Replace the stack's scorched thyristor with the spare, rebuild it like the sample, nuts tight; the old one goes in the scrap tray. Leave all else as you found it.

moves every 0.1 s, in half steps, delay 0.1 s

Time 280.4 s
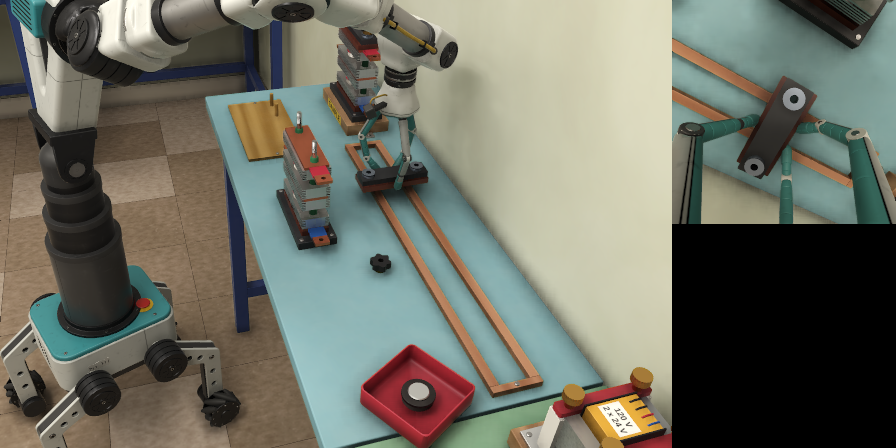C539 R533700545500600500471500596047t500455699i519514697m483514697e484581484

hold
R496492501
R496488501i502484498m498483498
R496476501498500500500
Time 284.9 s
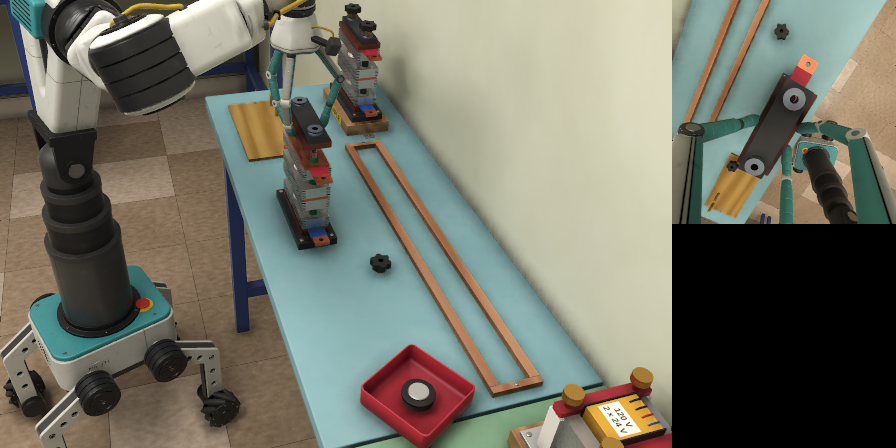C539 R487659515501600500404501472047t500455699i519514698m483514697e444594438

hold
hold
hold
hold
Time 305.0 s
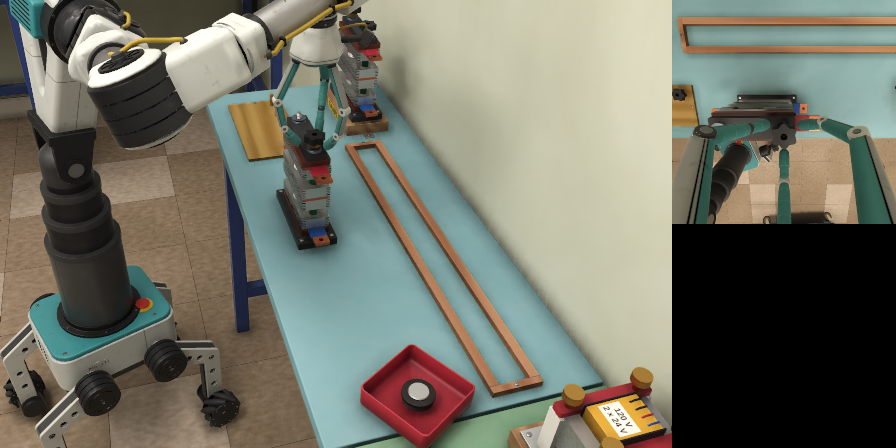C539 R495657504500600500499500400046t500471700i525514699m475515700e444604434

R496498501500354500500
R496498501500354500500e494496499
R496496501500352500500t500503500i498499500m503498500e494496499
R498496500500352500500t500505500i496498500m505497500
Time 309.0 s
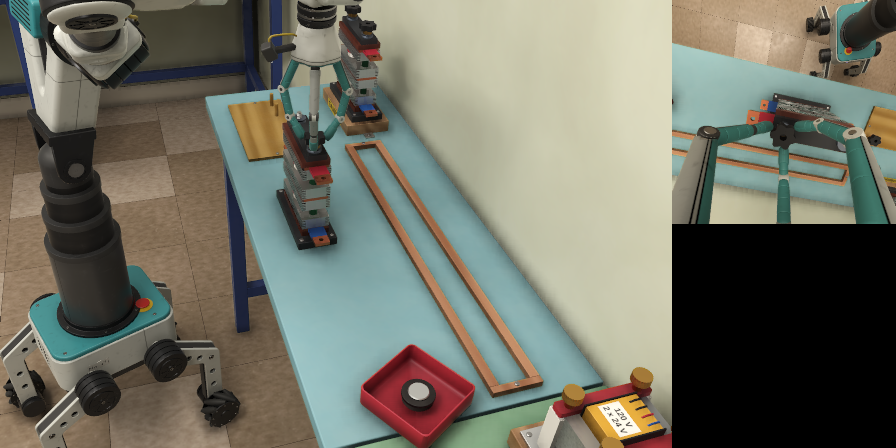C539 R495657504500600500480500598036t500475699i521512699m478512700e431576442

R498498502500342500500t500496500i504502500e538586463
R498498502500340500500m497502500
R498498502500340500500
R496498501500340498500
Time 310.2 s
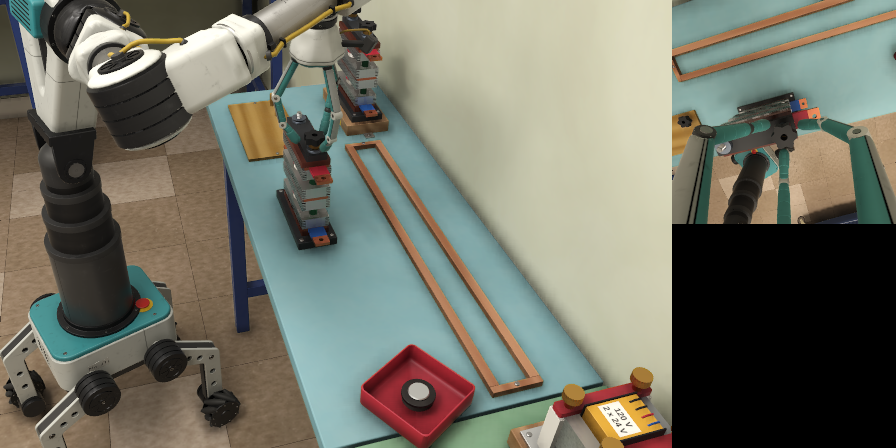C539 R495657504500600500474500403046t500471699i525514699m474515700e444604434

R498496502500340500500e496496499
R496496501500340500500
R498498500500340500500e496498499
R496498501500340500500t500505500i496498500m505497500e496500499
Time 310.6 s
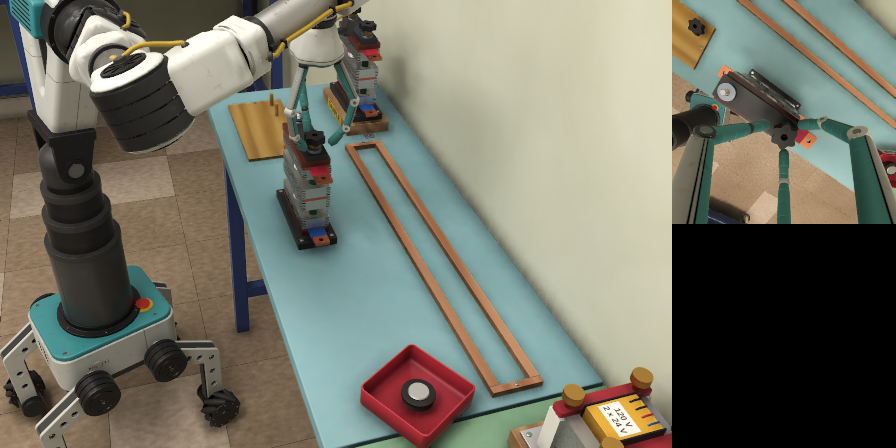C539 R495657504500600500559500419046t500471699i525514699m474515700e444604434

R498496502500340500500
R496496502500368500500t500505500i496498500m505497500e498502498
R498496502500414500500t500504500i496498500m505497500
Rt500504500i496498500m504498500
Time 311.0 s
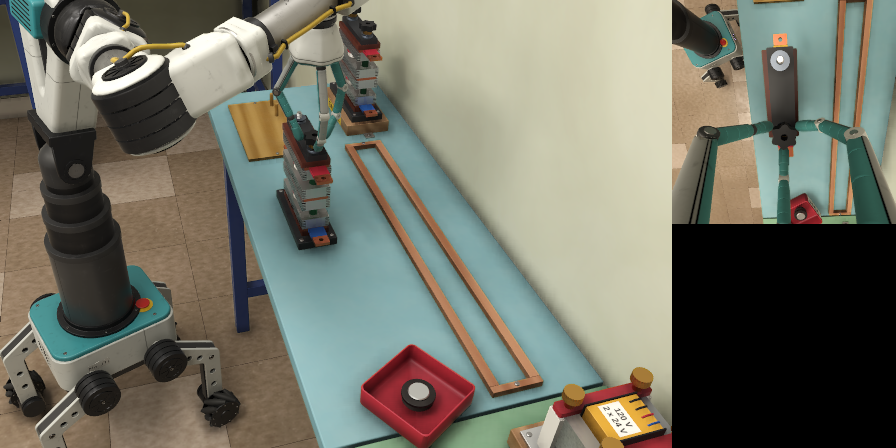C539 R495657504500600500599500489035t500476699i521512699m479512700e444604434

Rt500506498i493496498m508496497
Rt500511496i487491495m516492494
Rt500513495i483488493m519490492
R496496501500508500500t500513496i484489494m519491494
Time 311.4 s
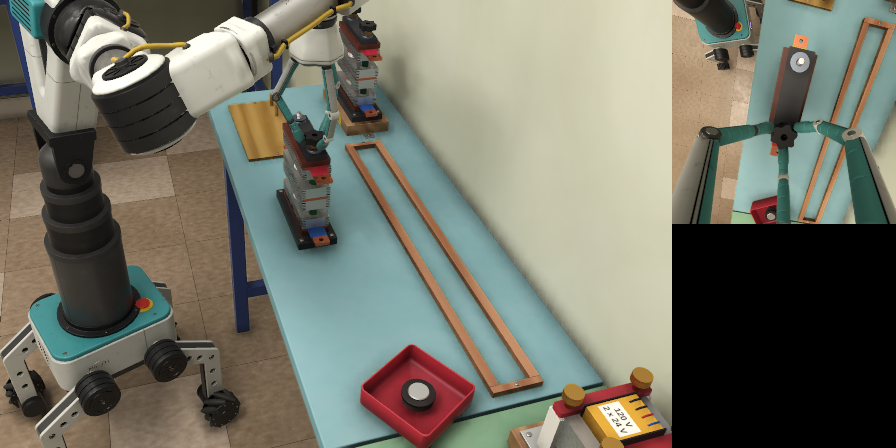C539 R495657504500600500600500500031t500478699i519512699m481510699e444604434

R496496501500550500500
R496496502500598500500m518492494
R496496502500636500500m517490494
R496496502500652500500
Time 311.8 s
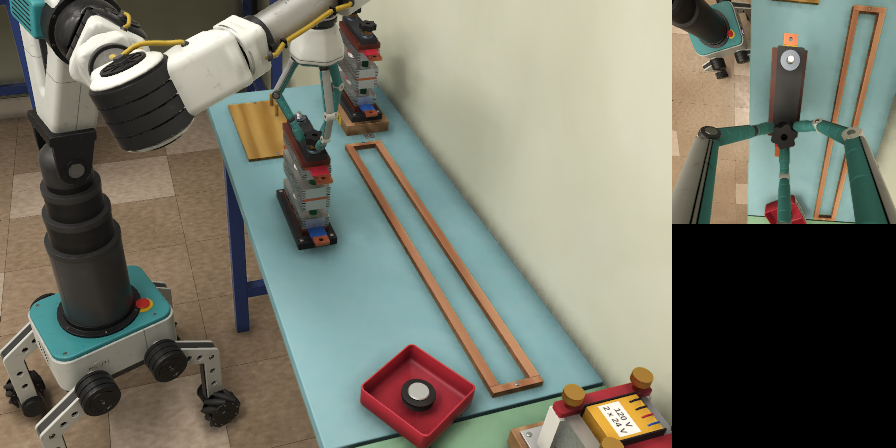C539 R495657504500600500595500469030t500478698i520510699m482512699e443601434

R498496502500658498500
R496496502500658498500i482492494m516489494
R498496502500660500500
R498496502500660500500
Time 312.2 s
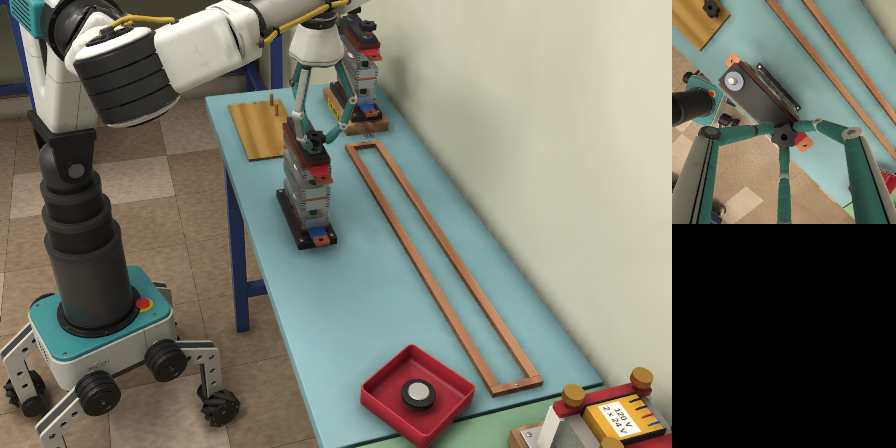C539 R495657504500600500537500407030t500478698i519511699m481511699e438592436

R498496500500660500500
R496496501500660498500
R496496501500660498500
R496496501500660500500
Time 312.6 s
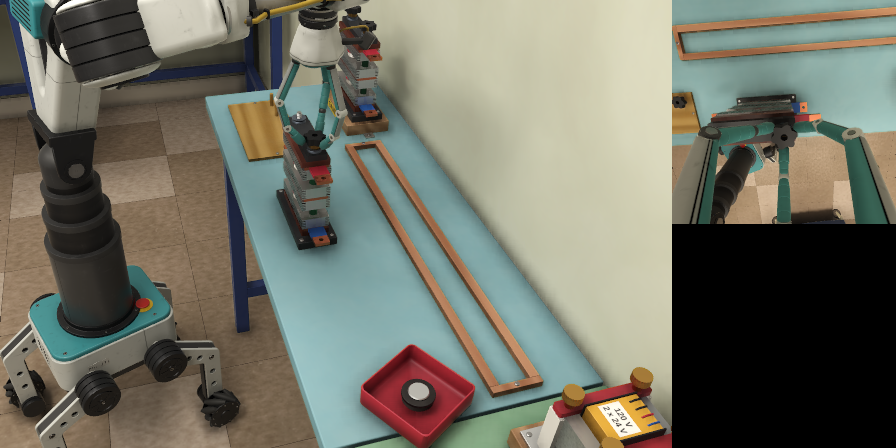C539 R495657504500600500451500413030t500478698i519511699m481511699e433581440

R496496501500660500500
R498496500500660500500e478442533
R496496501500660500500e485462522
R496496501500658500500t500514496i481490493m518489493e493482511
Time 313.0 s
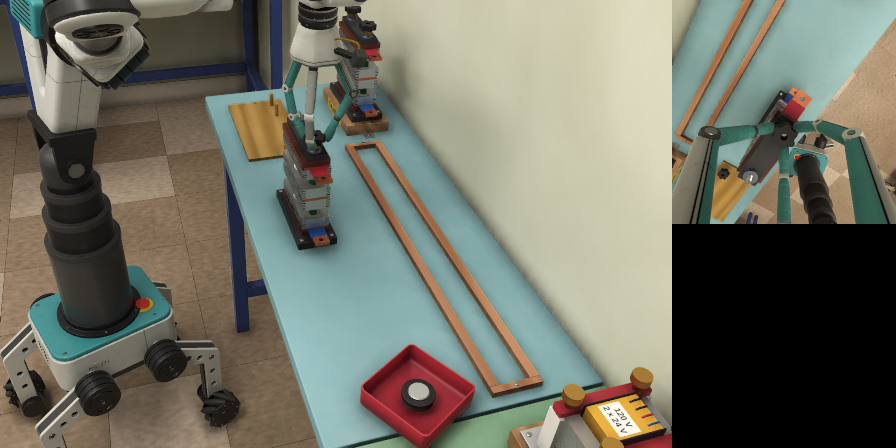C539 R495657504500600500401500484030t500478698i519511699m481511699e429570445

R496496501500658500500t500512497i483491494m517490494e498496502
R496496501500660500500e502502498
R496496501500660500500e503508496
R496498501498660500500e504504498
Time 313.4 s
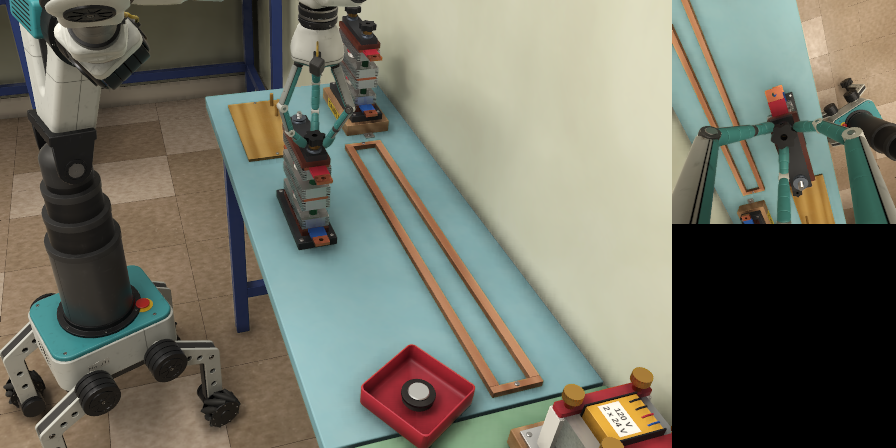C539 R495657504500600500426500567030t500478699i519511699m481511699e428569446

R496498501498660500500e504504499
R496496501498652500500e502498502
R496496501500610500500
R496496501500562500500
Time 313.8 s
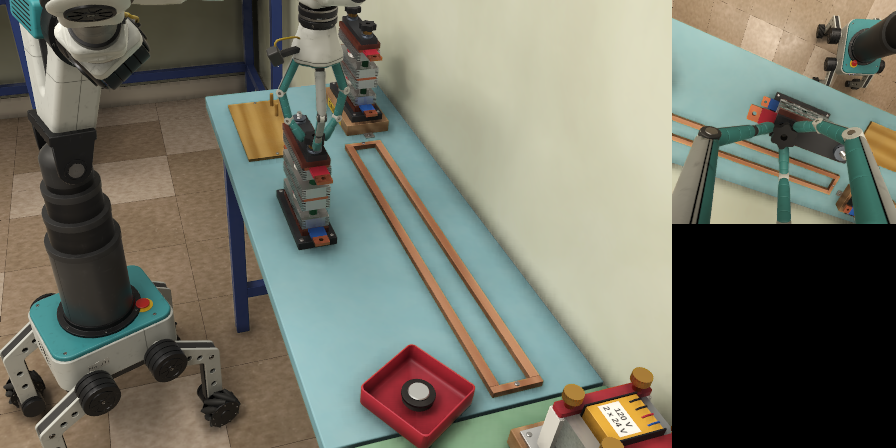C539 R495657504500600500503500600030t500478699i519511699m481511699e428568446

hold
Rt500513496i481491493m518488493
Rt500516495i479489492m520487492
Rt500513496i481491493m518489493
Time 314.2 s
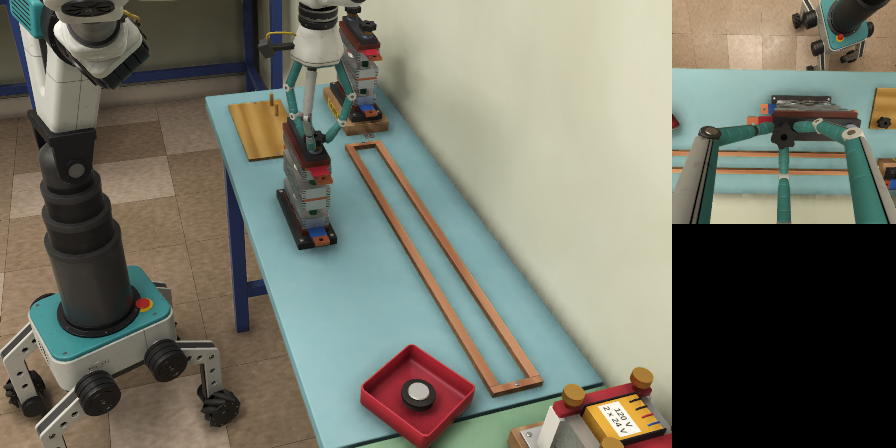C539 R495657504500600500520500598030t500478698i519511699m481510699e428568447

Rt500507498i491495497m509494497
Rt500499500i500499500m501500500
Rt500499500i501500500m499500500
Rt500498500i501501500m499501500
Rt500498500i502501500m499501500
Rt500498500i502501500m498501500
Rt500496500i504502500m496503500
Rt500496501
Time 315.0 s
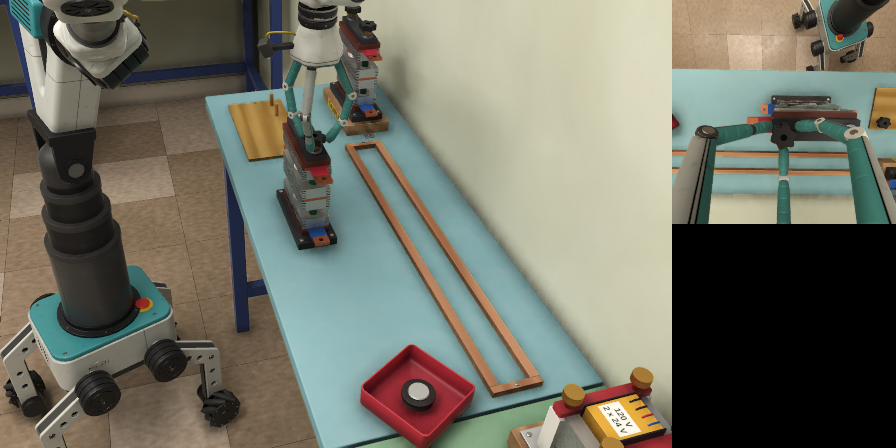C539 R495657504500600500520500598040t500474699i523513699m477513700e428568447

hold
hold
R498488502i501501500e505514489
R496470502e506524483
R496446515500498498500e508522487
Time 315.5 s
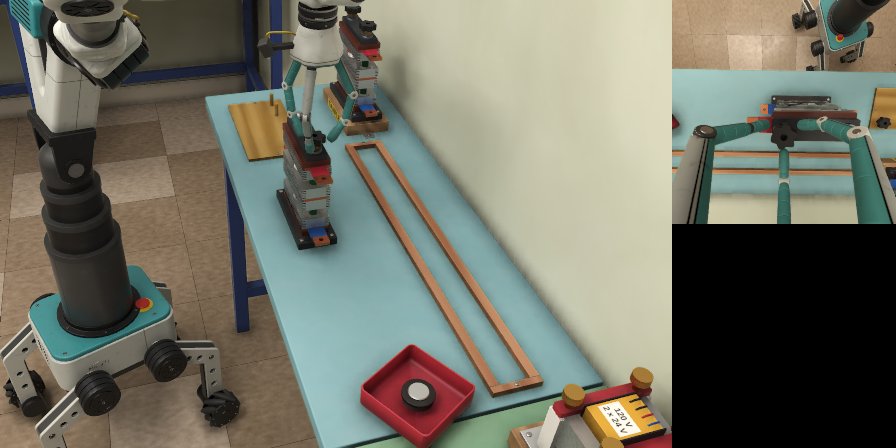C539 R495656504500600500520500598045t500471700i525515699m475515700e428569446

R492420531500494498500e510504501
R486424562500468500500
R480452595500426500500
R474494616500388500500
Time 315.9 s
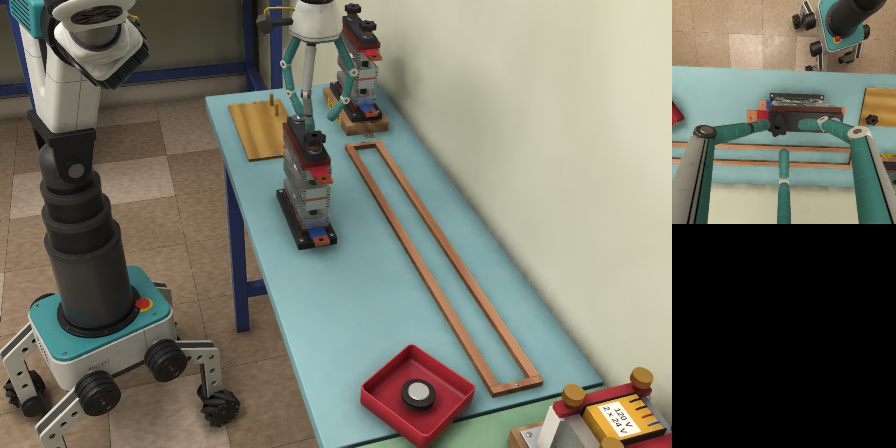C539 R494646510500600500511500599046t500471700i525515699m475515700e433569447

R473530624500366500500
R473550624500358500500
R473558624502354502500
R474560626502354502500
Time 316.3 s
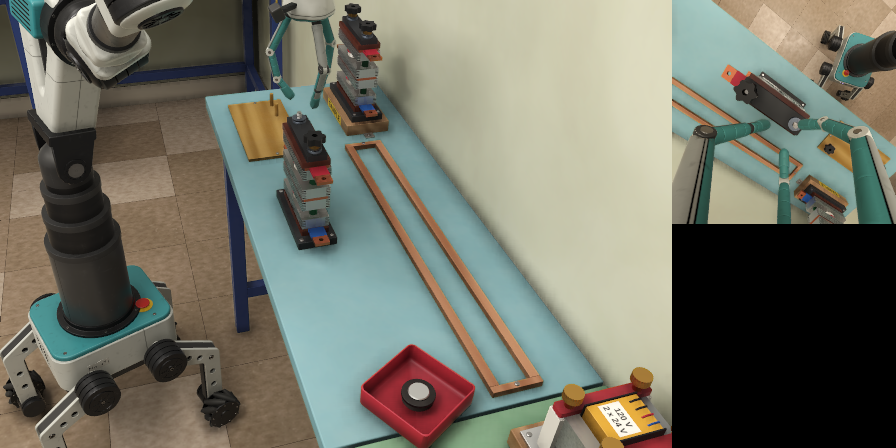C539 R490650530500600499442501581046t500471700i525515699m475515700e452573453

R474562626502354502500
R474562626502354500500
R472562625502354500500
R472564625504354499500
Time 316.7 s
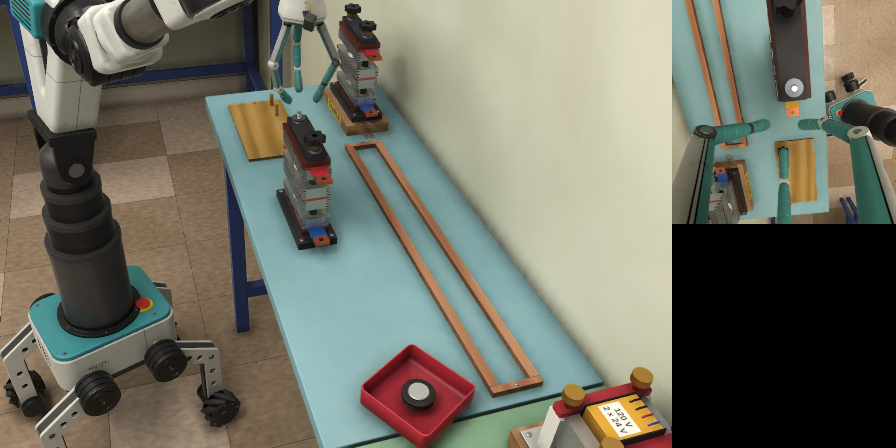C539 R487661550500600499401500512046t500471700i525515699m475515700e467572469

R473568622504354501500
R476578614502362502500
R479592602502376502500
R482606581502406500500
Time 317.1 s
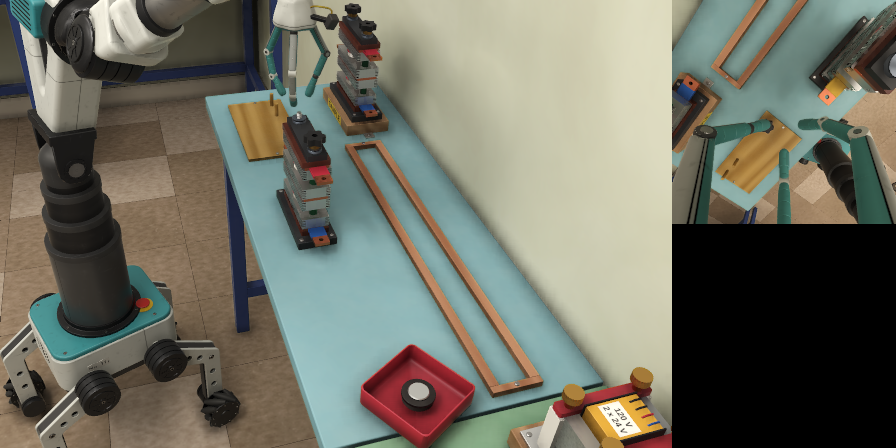C539 R483672570500600499422499437046t500471700i525515699m475515700e479571489

R487616558504444499500e556540588
R490608535e548546560
R492588519e542554533
R495558507502498500500e532550514
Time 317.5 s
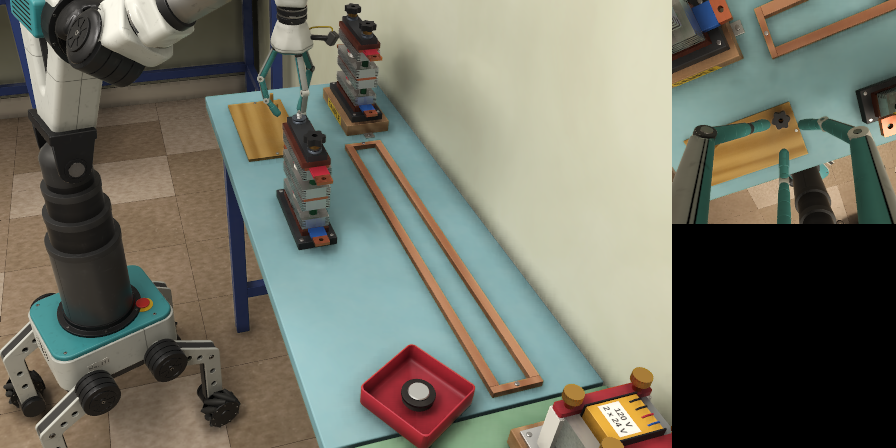C539 R481690580500600499446499416046t500471700i525515699m475515700e488576502

R496530502e520536499
hold
hold
hold
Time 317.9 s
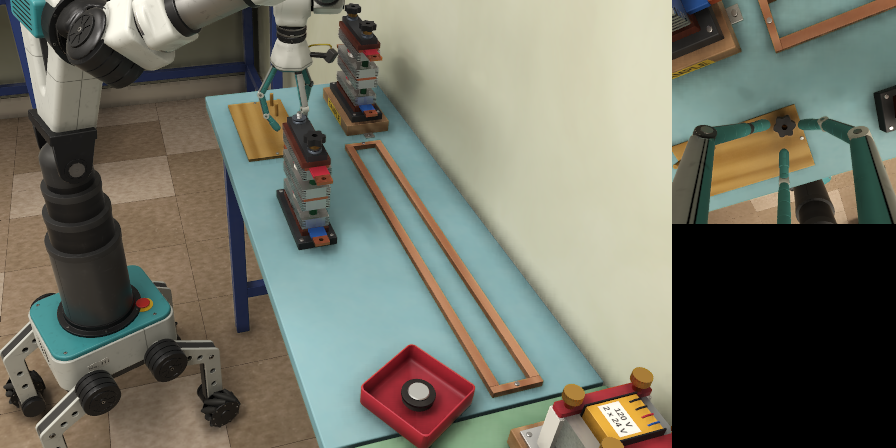C539 R481696580500600500447500415046t500471700i525515699m475515700e490580503

R498508500
R500518498
R500528498
R500534498
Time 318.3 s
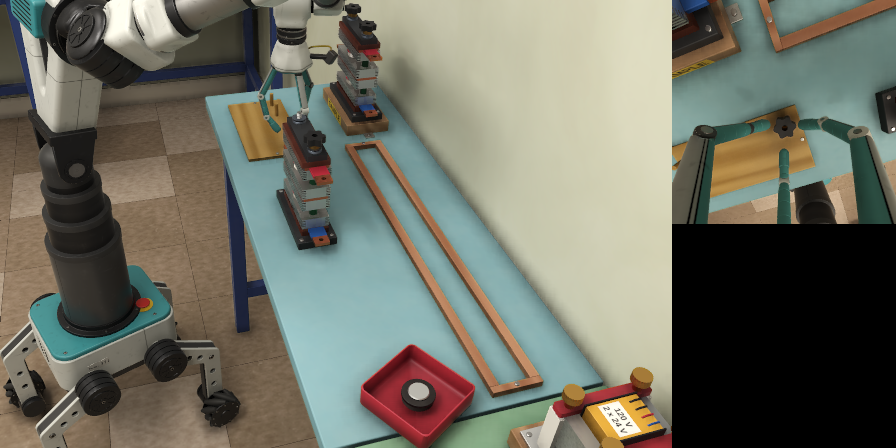C539 R481698580500600500447500415046t500471700i525515699m475515700e491581504

R498532500
R498528500
R496518501
hold
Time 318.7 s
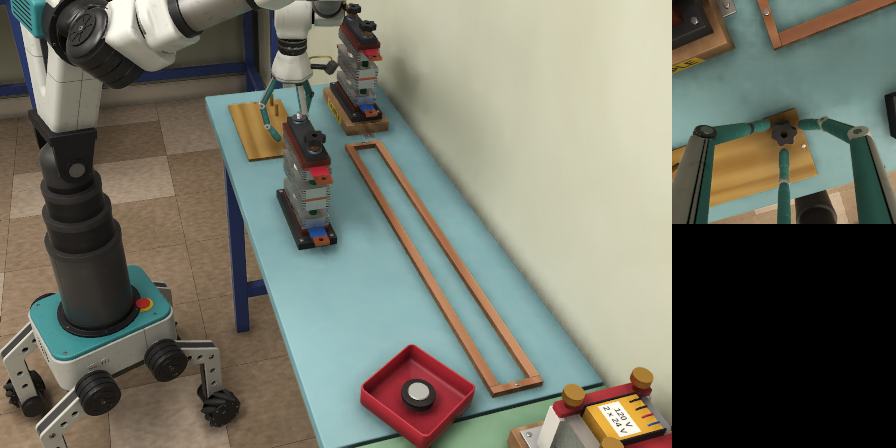C539 R481703580500600500447500415046t500471700i525515699m475515700e492583506

hold
R498498500t500503500i498499500m503498500
Rt500505500i494496500m504497500
R498498500t500505500i496498500m504497500
